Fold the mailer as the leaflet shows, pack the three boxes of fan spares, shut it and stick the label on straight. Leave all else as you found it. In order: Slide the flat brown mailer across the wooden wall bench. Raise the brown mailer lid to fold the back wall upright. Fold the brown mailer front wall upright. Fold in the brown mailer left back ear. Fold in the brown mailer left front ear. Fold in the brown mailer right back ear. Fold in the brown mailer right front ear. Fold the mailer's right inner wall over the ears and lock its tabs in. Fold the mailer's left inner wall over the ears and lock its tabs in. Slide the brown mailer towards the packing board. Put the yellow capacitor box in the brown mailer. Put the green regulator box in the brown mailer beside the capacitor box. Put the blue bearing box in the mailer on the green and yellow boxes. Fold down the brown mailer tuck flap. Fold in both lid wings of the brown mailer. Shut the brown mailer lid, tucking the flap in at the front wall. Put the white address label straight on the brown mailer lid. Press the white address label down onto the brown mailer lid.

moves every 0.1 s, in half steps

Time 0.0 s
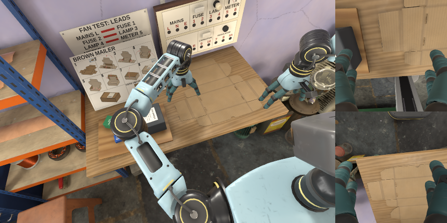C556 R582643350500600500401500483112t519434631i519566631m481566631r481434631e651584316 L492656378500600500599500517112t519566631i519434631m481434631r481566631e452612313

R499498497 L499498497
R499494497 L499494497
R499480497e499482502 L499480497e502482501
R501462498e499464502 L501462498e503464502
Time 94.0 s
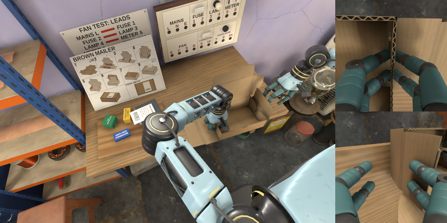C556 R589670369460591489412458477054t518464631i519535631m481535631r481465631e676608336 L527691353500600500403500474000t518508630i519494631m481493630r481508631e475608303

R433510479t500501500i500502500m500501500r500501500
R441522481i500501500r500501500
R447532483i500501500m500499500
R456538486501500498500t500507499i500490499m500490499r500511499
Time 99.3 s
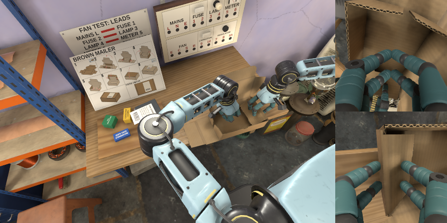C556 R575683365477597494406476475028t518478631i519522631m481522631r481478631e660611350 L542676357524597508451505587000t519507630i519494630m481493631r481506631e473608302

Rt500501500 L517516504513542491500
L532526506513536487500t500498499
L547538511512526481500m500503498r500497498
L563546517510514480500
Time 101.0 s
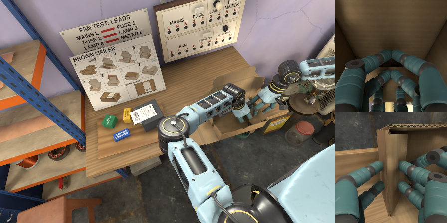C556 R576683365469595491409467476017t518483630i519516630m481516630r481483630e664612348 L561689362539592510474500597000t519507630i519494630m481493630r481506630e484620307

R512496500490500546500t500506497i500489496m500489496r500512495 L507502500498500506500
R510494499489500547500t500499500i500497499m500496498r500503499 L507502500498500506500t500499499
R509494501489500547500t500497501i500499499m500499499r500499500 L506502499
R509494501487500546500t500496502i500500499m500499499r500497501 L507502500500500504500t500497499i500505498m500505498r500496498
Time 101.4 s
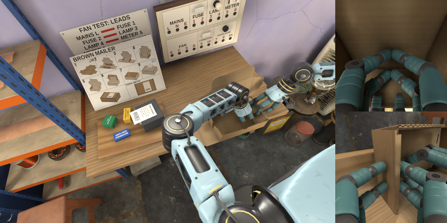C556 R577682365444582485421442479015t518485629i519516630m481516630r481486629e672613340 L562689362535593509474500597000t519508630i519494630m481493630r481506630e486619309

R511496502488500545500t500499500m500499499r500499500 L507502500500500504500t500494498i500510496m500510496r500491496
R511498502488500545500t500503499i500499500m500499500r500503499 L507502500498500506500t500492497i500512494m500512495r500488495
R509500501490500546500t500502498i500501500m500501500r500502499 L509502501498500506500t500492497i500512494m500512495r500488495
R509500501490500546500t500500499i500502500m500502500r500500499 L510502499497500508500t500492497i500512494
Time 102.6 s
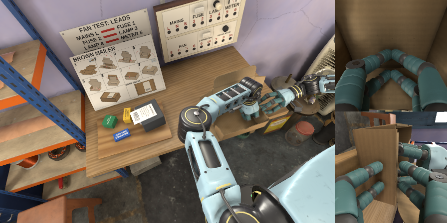C556 R581681367408532476469405492023t518480629i519519630m481519630r481481629e675620335 L568690364522597506474500597000t519506631i519495631m481494630r481506630e499617313

R485498493t500503500 L528508504m500512494
Rr500505499 L521506501t500492497i500513494m500513495r500488495
R488496492499500502500
R488496492
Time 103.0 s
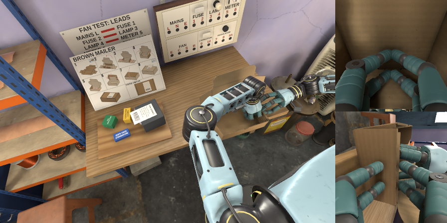C556 R580681367408532476469405492022t518481629i519519630m481519630r481482629e675620335 L570691365522597506474500597000t519506631i519495631m481494630r481505630e502618314

hold
Rt500503499r500505499
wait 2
R488506492500498496500r500505499 L508506498
R490512494502498489500t500503500 L507508497
R490516494503500488500t500503500r500505500 L505510496
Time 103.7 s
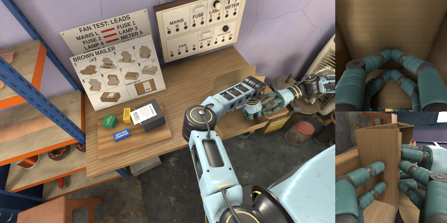C556 R580682367409534476467406491021t518483628i519520630m481520630r481484628e675620335 L570691365522597506474500597000t519506631i519495631m481495631r481506630e502618314

R492514495 L502512497
R493514496502500494500t500499501i500497500r500502501 L500514496r500487494
R493514496i500495500m500496500r500500501 L498516496
R493514496m500494499r500498501
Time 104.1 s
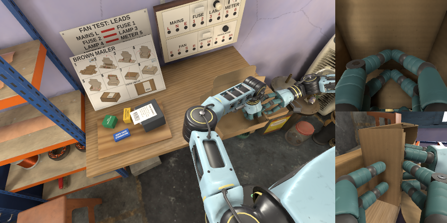C556 R580683367410537477464407490024t518484629i519524631m481524631r481488628e675620335 L570691365521598506474500597000t518506631i519495630m481495631r481506631e502618314

R493516496t500499500i500492499m500493499r500496501 L498518496
R493520496t500499500i500490499m500491499r500496501
R493522496i500488498m500489498
R492522495i500486497m500488498r500498500 L498518496498500499500
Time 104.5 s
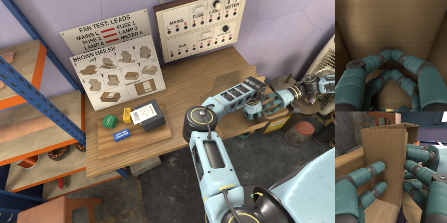C556 R581684367410537477465407490028t518483629i519527632m481527632r481484629e674621336 L570691365521598506474499597000t518506631i519496630m481495631r481506631e502618314

R492520495i500484496m500485497
Ri500481496m500483497
Ri500479495m500481496r500499500
Ri500478495m500479496
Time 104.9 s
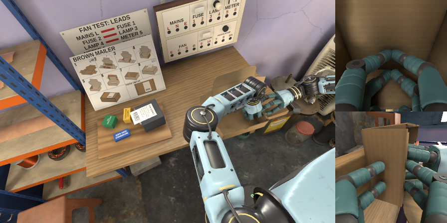C556 R581684367410536477465407490029t518483629i519528632m481528632r481483629e674621336 L570691365521598506474499597000t518507631i519496630m481495631r481506631e502618314

Ri500476494m500478495
Ri500475493m500477494
Ri500474492m500476493
R493516496i500473492m500475493
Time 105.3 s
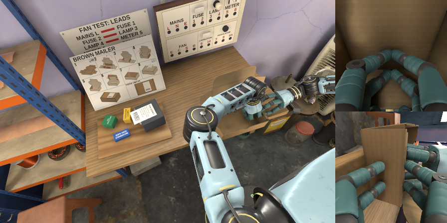C556 R580684367410536477465407490027t518483629i519527631m481527631r481483629e674621336 L570691365521598507474499597000t518507631i519496630m481495631r481506631e502618314

R496510495i500472491m500474493 L495514497
R498502496i500471491m500474492 L493510496
R499498497i500472490m500474492 L490508496
R504492498500498493500i500474490 L483502494498500499500
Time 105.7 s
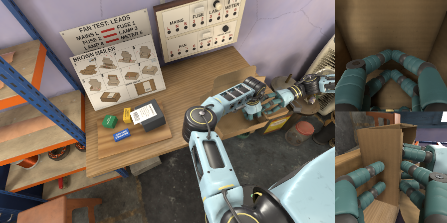C556 R580682367410537477465407490021t518482629i519520631m481520631r481482629e675620335 L570691364521598506474499597000t518506631i519496630m481495631r481506631e501618313

R508484498503498488500i500476490m500478492 L463492488498500503500
R512476500505500482500 L444476483497500508500
R516470501508500472500i500483491m500485492 L433450479496500510500
R518468502508500469500i500489494m500491495r500502500 L430428476496500510500
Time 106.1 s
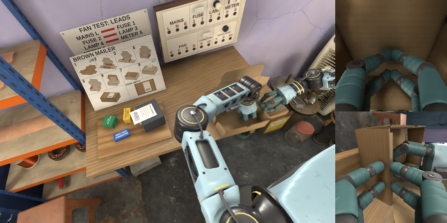C556 R582679367414546477456411488004t518482629i519502624m481504626r481482629e677616333 L562687362518598505474500597000t519506631i519495631m481495631r481506631e495614312

R512476500505500477500i500500499m500501499r500501500 L431412475497500508500t500492496e438440482
R504486498503500488500t500498501i500518507m500517506r500497501e501492498 L437416476498500506500i500512494m500511494r500488494e448442481
R499496497t500496502i500522509m500520507r500496501e500492504 L459442483t500499498i500504497m500503497r500496497
Rt500495502i500520507m500518506r500495501e498498503 Lt500509500i500491500m500491500r500508500
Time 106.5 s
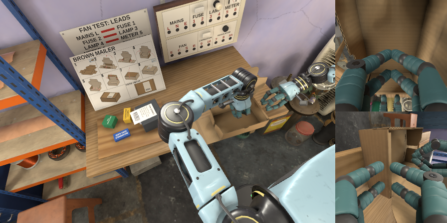C556 R584676367419554478447416486008t518482629i519506625m481508626r481482630e679613332 L552675359514599505474499597000t519506631i519495631m481495631r481506631e485605309

Ri500513504m500511503 Lt500514500i500485500m500485500r500515500
Rr500497501 Lt500513501i500485501r500514501
hold
Rt500499500
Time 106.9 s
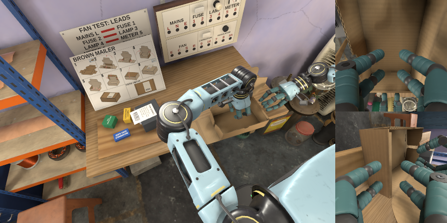C556 R584676368419555478447416486028t518478631i519522631m481522631r481477631e679613332 L551673359514599504474500597023t519520631i519481631m481481631r481519631e485605309

hold
hold
hold
R495492497512492493500t500504500i500495500m500496500r500505500 L480496487498488492500t500502500i500498500m500497500r500503500
R489486495524482489500 L460494477495474485500
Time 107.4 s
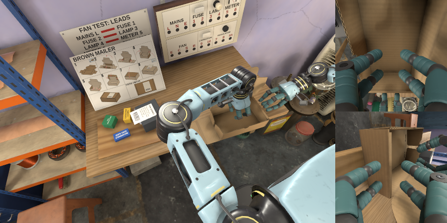C556 R584676368420556478447417484029t518478631i519522631m481522631r481477631e679613332 L550673358514599504473500596026t519521631i519479631m481479631r481521631e484605308

R484482492532476483500t500504500i500495500m500496500r500505500 L446494470492464479500m500498500
R482482491533474481500t500504500i500495500m500496500r500505500 L439494468492462476500r500501500
R484482492533474481500t500504500i500495500m500496500r500505500 L441494470492464476500
R484482495533472481500t500502500i500499500m500498500r500502500 L442492468492464476500
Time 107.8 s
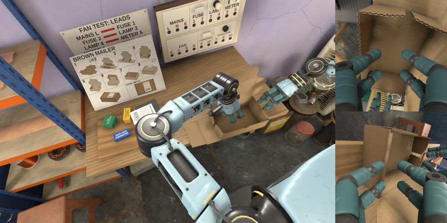C556 R581673367429568479443428461017t518483631i519516631m481517631r481484631e678612334 L541672353527596504453509588029t519523631i519477631m481477631r481523631e470606300

R484484495532472483500t500508497i500487495m500488495r500513495 L444492469492462476500
R483486494532470483500t500502500i500499500m500498500r500501500 L442494468492462476500
R481488493530470483500t500509497i500486494m500487495r500514494 L443496466491464477500
R481492493528468482500t500497502i500503502m500504502r500497502 L446498466491464477500
